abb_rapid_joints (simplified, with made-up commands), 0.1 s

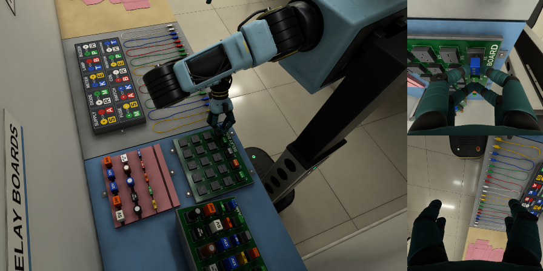R joints 96 -3 -84 69 94 -98 -17, 460 84 1183, 0 0 -100, 0 100 0, 112, tips 19 -66 131, 19 66 131, -19 66 131, -19 -66 131. L joints 34 64 -93 124 -119 81 -36, 138 252 863, -48 12 -87, -20 -98 -3, 8, tips 19 12 129, 19 -12 130, -19 -5 127, -19 4 127. Torso joints 841. Base. Camera -224 670 1684, 39 -36 -85, -55 -83 10
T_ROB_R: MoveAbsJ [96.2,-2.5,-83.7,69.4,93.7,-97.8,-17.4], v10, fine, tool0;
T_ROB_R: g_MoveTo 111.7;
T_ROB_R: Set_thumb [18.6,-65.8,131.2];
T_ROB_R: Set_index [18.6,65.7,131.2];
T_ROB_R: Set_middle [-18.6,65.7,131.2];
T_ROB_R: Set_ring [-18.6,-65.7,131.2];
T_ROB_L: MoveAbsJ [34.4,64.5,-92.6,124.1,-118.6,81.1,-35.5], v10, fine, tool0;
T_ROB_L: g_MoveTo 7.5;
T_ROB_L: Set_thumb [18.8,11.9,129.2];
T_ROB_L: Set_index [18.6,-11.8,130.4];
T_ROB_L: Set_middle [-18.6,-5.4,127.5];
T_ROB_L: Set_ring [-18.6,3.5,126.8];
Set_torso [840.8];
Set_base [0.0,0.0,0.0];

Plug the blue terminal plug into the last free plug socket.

T_ROB_L: MoveAbsJ [33.9,64.4,-92.9,123.5,-119.2,80.4,-35.7], v40, fine, tool0;
T_ROB_L: g_MoveTo 0.0;
T_ROB_L: Set_thumb [18.7,-20.4,107.7];
T_ROB_L: Set_index [18.6,34.2,87.4];
T_ROB_L: Set_middle [-18.6,32.5,92.5];
T_ROB_L: Set_ring [-18.6,-32.9,92.0];
Set_base [0.0,-0.2,0.0];
